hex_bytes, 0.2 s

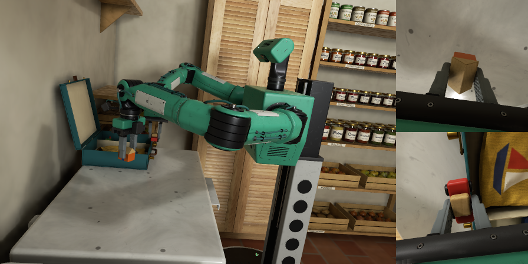R -162 356 1298, 0 100 0, -99 0 -12, 29. L -201 323 927, -1 100 0, 47 0 88, 37. Base. Camera 473, 3 24 97, 99 -11 0

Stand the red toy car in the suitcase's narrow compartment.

68C8EE7FE80C80A813C1C8028037FF800800800AF5800800800
